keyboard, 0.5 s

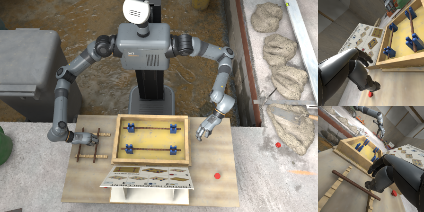R -407 1342 448, 26 96 -1, 96 -26 -4, 23, tips 17 27 124, 25 67 124, 6 67 124, -13 40 66. L 235 1270 460, -5 92 -39, 78 28 56, 66, tips 17 -5 124, 27 -88 125, 6 -88 125, -13 -40 66. Base. Camera 1609, -1 89 45, 100 1 0

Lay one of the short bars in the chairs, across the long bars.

R> a1 f14 x1 L> middle 0 0 -1
